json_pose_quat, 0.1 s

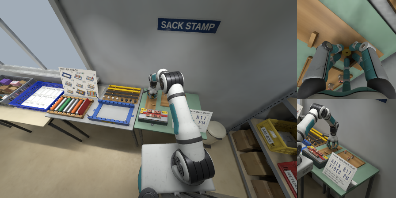R 706 116 30, 0 0 -100, 87 -49 0, 34, tips 0 -25 147, 23 -8 146, 15 20 147, -14 20 146, -24 -8 147. Base. Camera 20 185 851, 62 -2 -78, -3 -100 0
{"arm": {"position": [0.706, 0.116, 0.030], "rotation": [0.001, -0.862, -0.507, 0.000], "gripper": 0.034, "thumb": [0.000, -0.025, 0.147], "index": [0.023, -0.008, 0.146], "middle": [0.015, 0.020, 0.147], "ring": [-0.014, 0.020, 0.146], "little": [-0.024, -0.008, 0.147]}, "base": [0.000, 0.000, 0.000]}

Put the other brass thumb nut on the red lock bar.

{"arm": {"position": [0.707, 0.116, 0.023], "rotation": [0.000, -0.862, -0.507, -0.001], "ring": [-0.014, 0.021, 0.147]}}
